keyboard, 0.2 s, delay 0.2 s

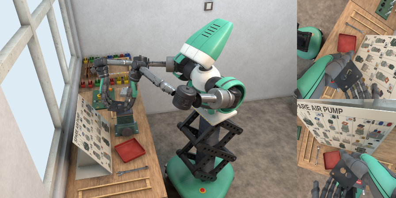R -221 783 1170, 73 54 -41, -62 78 -9, 10, tips 68 88 86, 29 110 120, 5 116 127, -18 109 121, -41 93 104. L -189 782 1158, -84 54 0, -50 -77 39, 10, tips 69 -88 87, 29 -110 120, 5 -116 127, -18 -109 121, -41 -93 104. Base. Camera 1057, -2 56 83, 100 4 0

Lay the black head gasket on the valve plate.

R> x4 little 0 1 1 L> x2 ring 0 -1 0 B -15 -47 3.7
